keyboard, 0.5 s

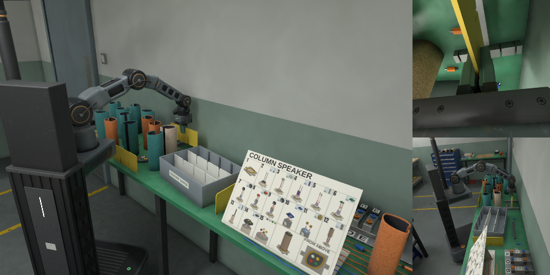R -127 576 1604, 0 100 0, 70 0 72, 2. Base. Camera 707, 1 36 93, 100 -2 0

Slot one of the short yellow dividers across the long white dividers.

> d21 r62 s57 e14 x2
